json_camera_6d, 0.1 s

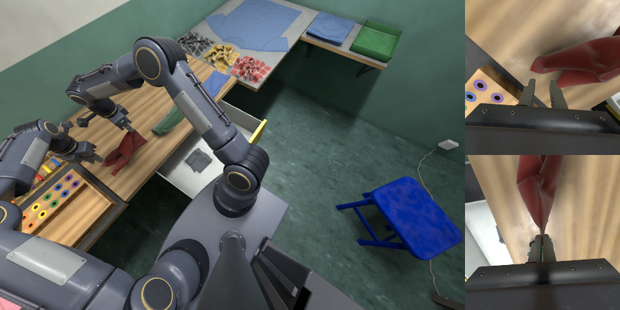R -447 -114 693, 2 37 93, -79 -57 24, 2. L -591 23 685, 0 41 91, 99 -14 7, 26. Base. Head -55 66. Camera 1533, 0 -41 -91
{"right": {"position": [-0.447, -0.114, 0.693], "rotation": [-0.618, 0.736, -0.276, -0.786, -0.568, 0.244], "gripper": 0.002}, "left": {"position": [-0.591, 0.023, 0.685], "rotation": [-0.158, -0.902, 0.401, 0.987, -0.143, 0.068], "gripper": 0.026}, "base": [0.000, 0.000, 0.000], "head": [-0.959, 1.151]}

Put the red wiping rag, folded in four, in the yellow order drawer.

{"right": {"position": [-0.447, -0.114, 0.692], "rotation": [-0.618, 0.736, -0.277, -0.786, -0.568, 0.243], "gripper": 0.000}, "left": {"position": [-0.598, 0.023, 0.693], "rotation": [-0.311, -0.868, 0.386, 0.951, -0.283, 0.129], "gripper": 0.026}, "base": [0.000, 0.000, 0.000], "head": [-0.957, 1.152]}
